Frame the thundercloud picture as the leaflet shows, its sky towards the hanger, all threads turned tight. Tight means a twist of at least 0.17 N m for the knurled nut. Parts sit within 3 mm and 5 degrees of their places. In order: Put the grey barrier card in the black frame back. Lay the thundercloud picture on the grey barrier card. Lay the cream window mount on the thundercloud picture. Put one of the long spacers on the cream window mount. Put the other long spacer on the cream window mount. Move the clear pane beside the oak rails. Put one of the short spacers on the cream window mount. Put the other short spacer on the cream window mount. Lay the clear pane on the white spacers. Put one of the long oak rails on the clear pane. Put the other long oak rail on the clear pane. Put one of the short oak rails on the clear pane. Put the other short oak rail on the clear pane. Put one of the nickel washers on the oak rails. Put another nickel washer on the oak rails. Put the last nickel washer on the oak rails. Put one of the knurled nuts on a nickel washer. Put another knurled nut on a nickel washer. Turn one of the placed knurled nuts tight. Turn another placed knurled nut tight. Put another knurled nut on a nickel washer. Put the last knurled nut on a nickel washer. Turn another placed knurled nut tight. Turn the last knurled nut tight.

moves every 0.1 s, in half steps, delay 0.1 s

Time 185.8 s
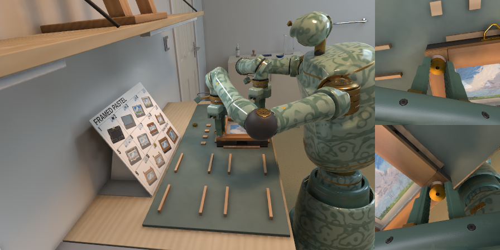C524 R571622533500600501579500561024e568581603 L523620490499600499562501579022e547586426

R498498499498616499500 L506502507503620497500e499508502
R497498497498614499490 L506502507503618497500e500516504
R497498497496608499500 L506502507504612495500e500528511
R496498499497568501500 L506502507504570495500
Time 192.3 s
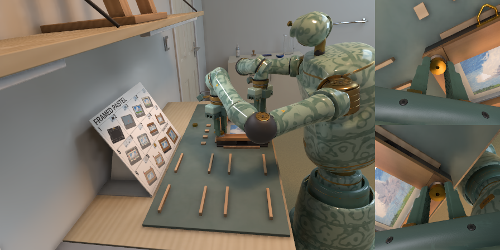C524 R571623533500600500590500544024e568582603 L523620490499600499583501556023e547587426

R500498500497616497500 L505502504503618497500
R498498499499608497500 L505502504503610497490
R498498499498568499500 L505502504501570498500
R498498499497526501500 L505502504501526498500
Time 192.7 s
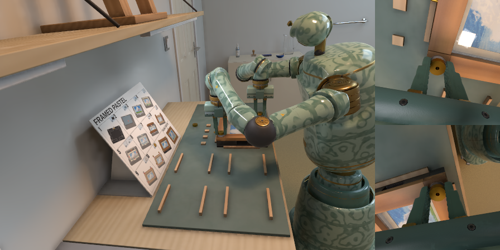C524 R572623533500600500593500463024e568589601 L523620490499600500596501473022e547592427

hold
hold
hold
hold
R498498499501454503510 L506502502501452498511
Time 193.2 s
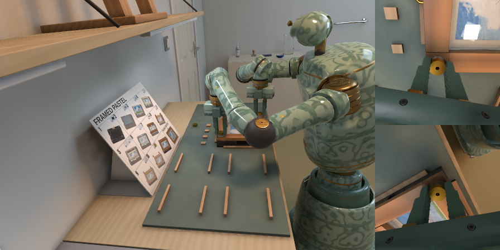C524 R572623533500600500588500452024e568590601 L523620490499600500593501462022e547593428

R498498499501406503509 L504502501500404500500
R500498500502388501500e501472509 L504502501498386499500
R503498499502386501500 L502496501498384499500
R503500499501388503500 L500496500500386500500
